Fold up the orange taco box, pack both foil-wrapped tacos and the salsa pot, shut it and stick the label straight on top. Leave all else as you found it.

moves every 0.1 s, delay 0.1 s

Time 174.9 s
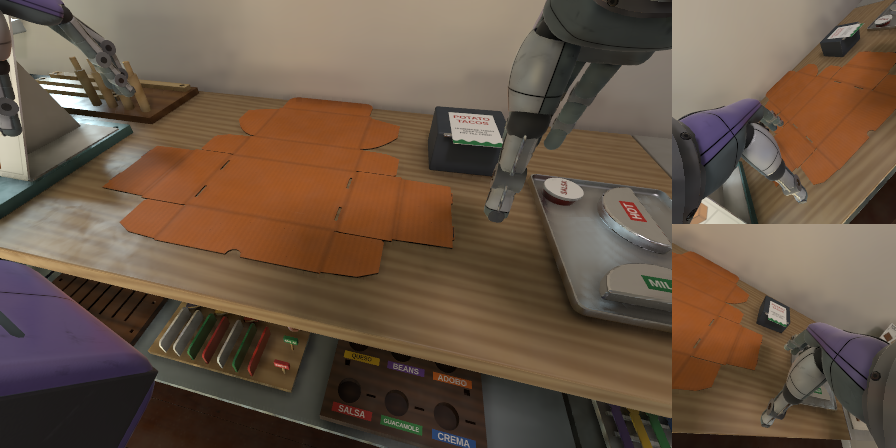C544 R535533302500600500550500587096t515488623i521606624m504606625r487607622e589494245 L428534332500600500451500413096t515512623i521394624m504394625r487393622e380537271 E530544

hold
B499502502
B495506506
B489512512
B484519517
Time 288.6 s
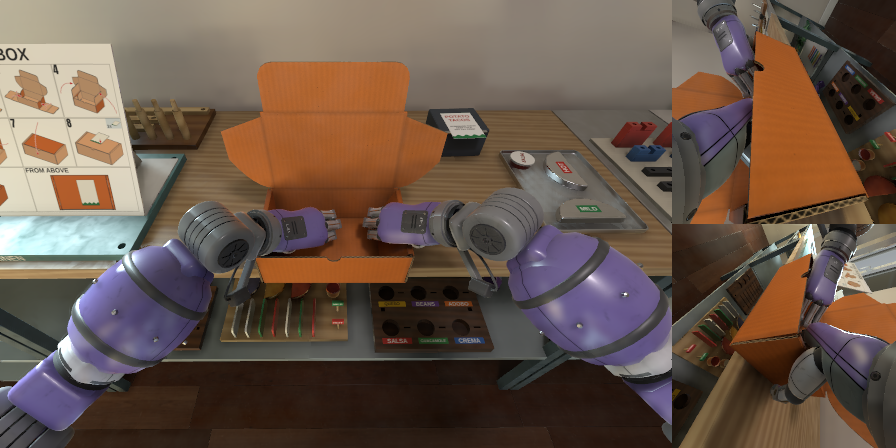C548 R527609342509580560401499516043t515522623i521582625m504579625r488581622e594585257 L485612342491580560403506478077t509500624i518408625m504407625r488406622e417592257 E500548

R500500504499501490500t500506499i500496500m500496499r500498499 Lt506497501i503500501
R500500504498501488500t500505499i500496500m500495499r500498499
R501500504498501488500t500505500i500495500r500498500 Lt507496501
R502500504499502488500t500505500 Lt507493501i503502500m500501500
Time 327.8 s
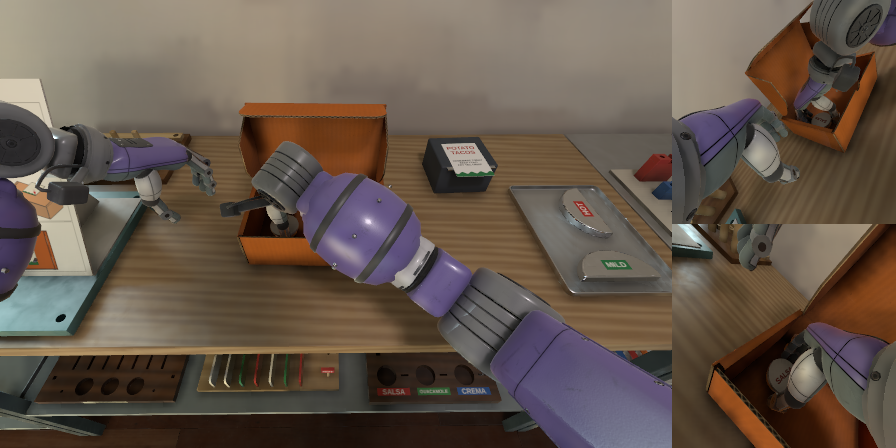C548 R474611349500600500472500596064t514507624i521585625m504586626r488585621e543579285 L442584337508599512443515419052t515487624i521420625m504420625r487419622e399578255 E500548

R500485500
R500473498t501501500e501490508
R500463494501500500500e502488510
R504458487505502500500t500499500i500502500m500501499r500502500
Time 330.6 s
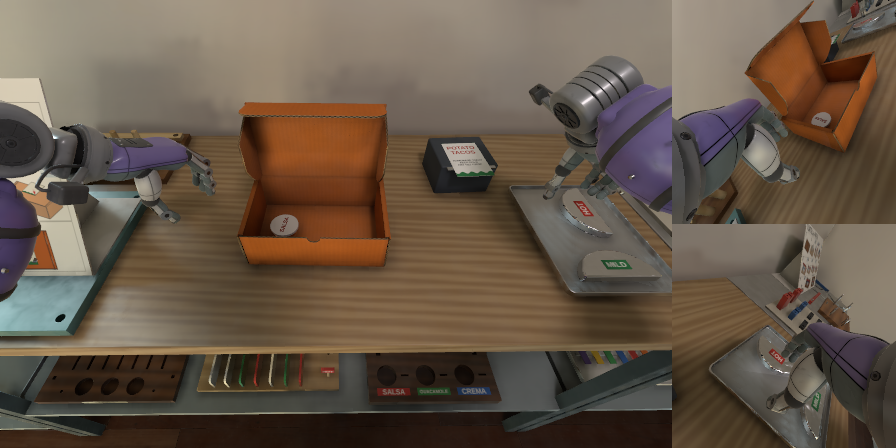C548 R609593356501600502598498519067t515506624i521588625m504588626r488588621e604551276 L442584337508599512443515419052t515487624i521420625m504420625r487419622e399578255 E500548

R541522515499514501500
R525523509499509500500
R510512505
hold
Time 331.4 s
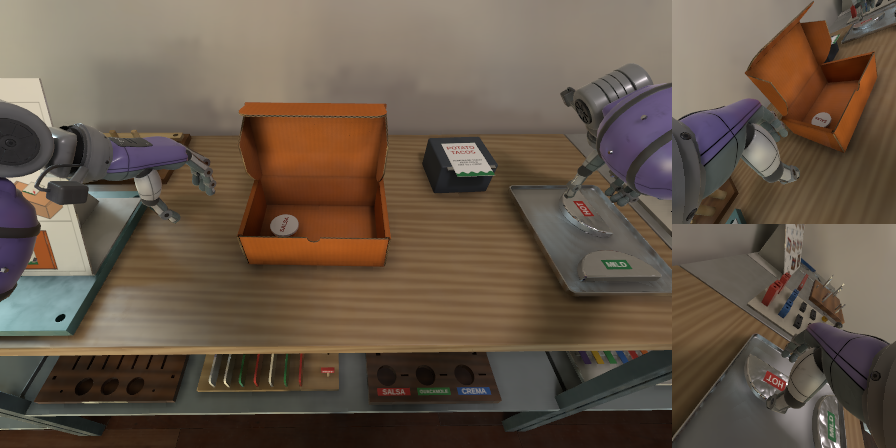C548 R625600362500600500600500501067t515506624i521588625m504588626r488588621e594549286 L442584337508599512443515419052t515487624i521420625m504420625r487419622e399578255 E500548

R500511500
R500520500
R500521500
R500517500t500504500i500497500m500497500r500496500
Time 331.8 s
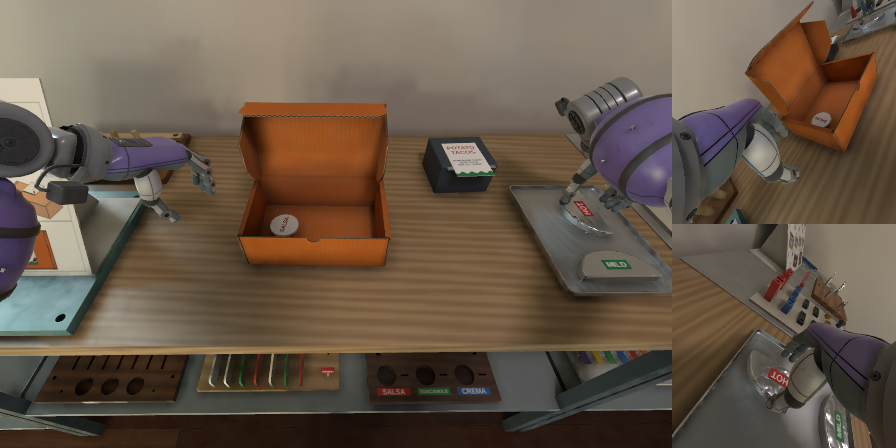C548 R625606361500600499600500501067t515506624i521588625m504588626r488588621e593551286 L442584337508599512443515419052t515487624i521420625m504420625r487419622e399578255 E500548

R500512499t500506500i500495500m500495500r500495500
R500508500m500495500r500495500
R500504501t500505500i500495500m500495500r500495500
Rt500505500i500495500m500495500r500495500
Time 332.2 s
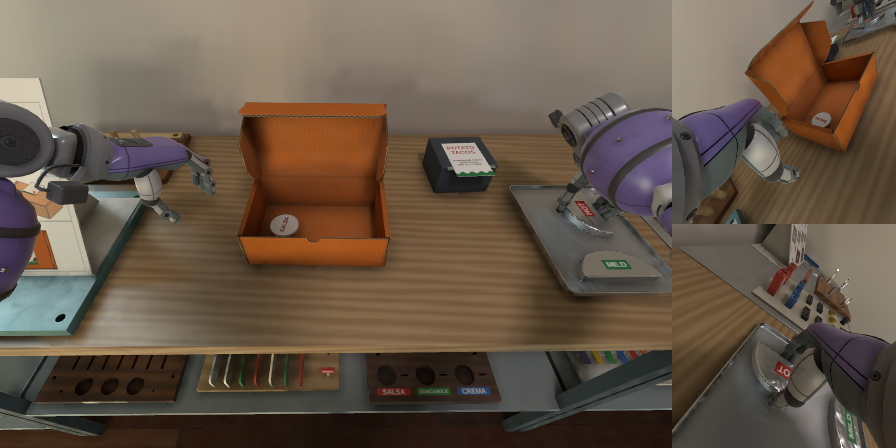C548 R625610361500600500600500501057t515511624i521583625m504583626r488583621e591553286 L442584337508599512443515419052t515487624i521420625m504420625r487419622e399578255 E500548

Rt500499500i500495500m500495500r500495500
Rt500503500i500499500m500499500r500495500
R500499500t500508500i500498500r500499500
R500494500t500510500
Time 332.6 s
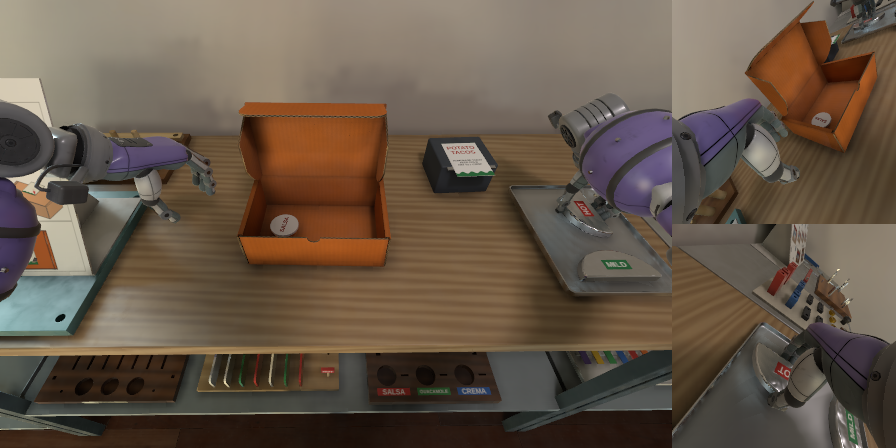C548 R625611362500600500600500501055t515510624i521580626m504580626r488579622e591553286 L442584337508599512443515419052t515487624i521420625m504420625r487419622e399578255 E500548

R499486499t500510499i500497499m500498499
R498473499t500508499m500497499
R494464498501498500500i500495499
R478468493501492499500i500496500
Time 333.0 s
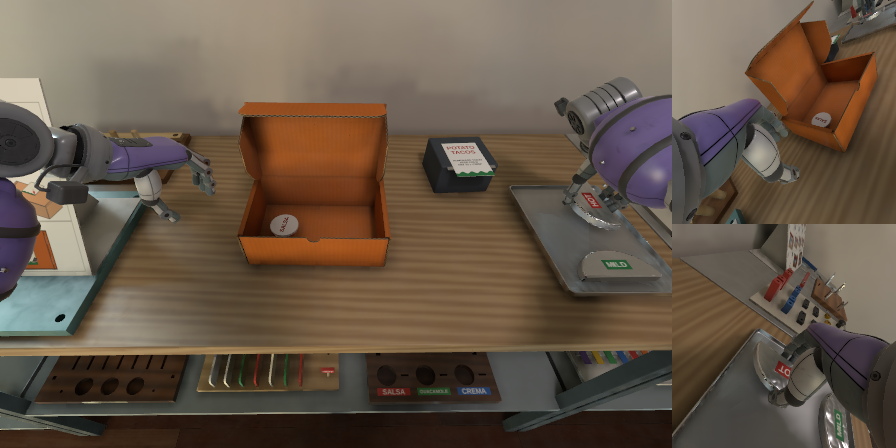C548 R624602361500600500600500502053t515513624i521581625m504581625r488580622e593551285 L442584337508599512443515419052t515487624i521420625m504420625r487419622e399578255 E500548

R462478487501487498500
R448486482502483497500
R440490478502480497500
R435494477502478497500e512505484
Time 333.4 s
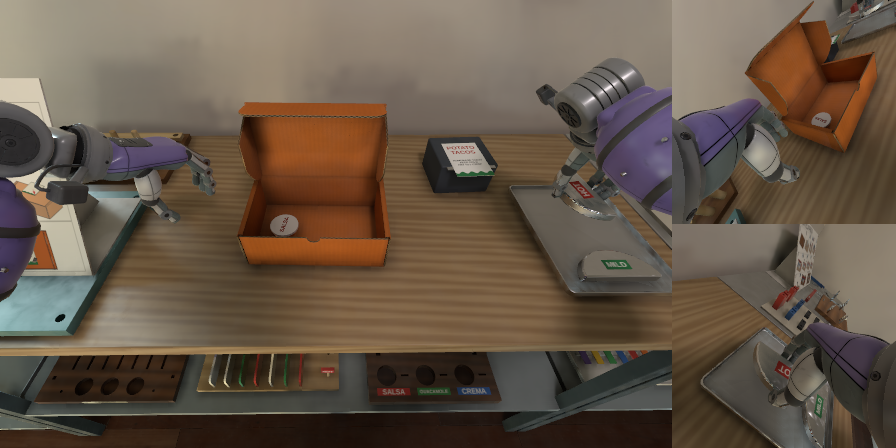C548 R607594356503600503598496521053t515513624i521581625m504581625r488580622e602552277 L442584337508599512443514419052t515487624i521420625m504420625r487419622e399578255 E500548

R435495477502478497500e507503491
R435495478501478497500e501504497
R434495477501478497500e496506502
R435493478502478497500e492506506
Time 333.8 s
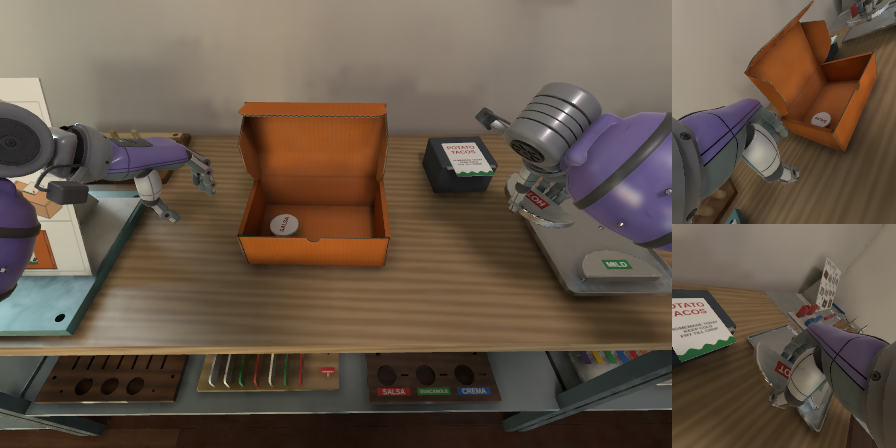C548 R581591346507599508586490550053t515513624i521581625m504581625r488580622e605554273 L442584337508599512443514419052t515487624i521420625m504420625r487419622e399578255 E500548

R435495477502478497500e488507510
R434494478502478497500e483507514
R433494478502478497500e479508517
R435493478502478497500e475507519
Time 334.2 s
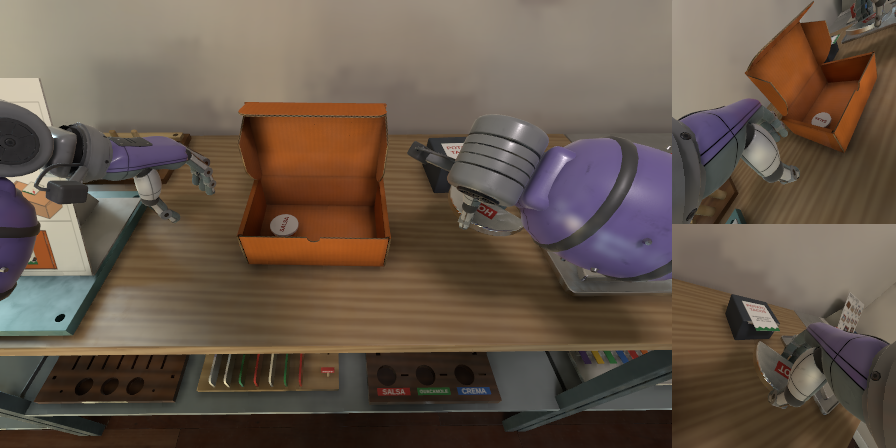C548 R554588337509599515565483574053t515513624i521581625m504581625r488580622e601557276 L442583337508599512443515419052t515487624i521420625m504420625r487419622e399578255 E500548

R435494478502477497500e472503522
R435495486501477497500e469498524
R437497496499477498500e467497523
R441499508497477499500t499507500e469496520
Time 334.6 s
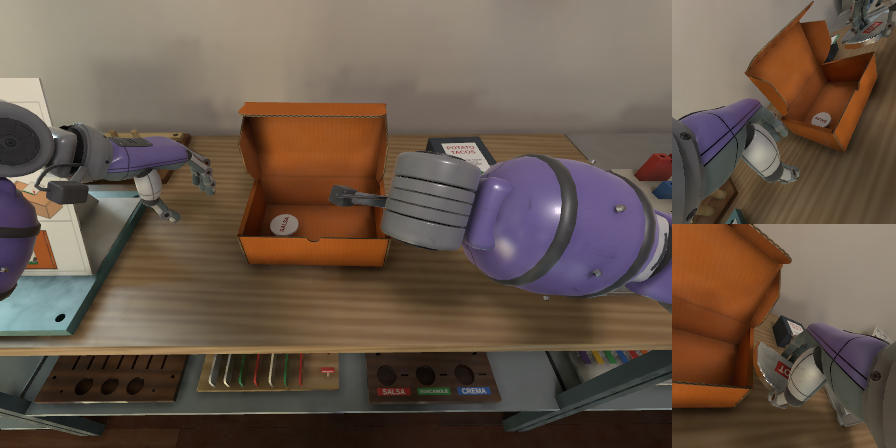C548 R527586330508598520537479590053t515513624i521581625m504581625r488580622e589559285 L442584337508599512443514419052t515487624i521420625m504420625r487419622e399579255 E500548

R446502518495477500500e474496516
R451502526495478501500e476494514
R452502529494478502500e476494512
R467502520496485502500e484496508
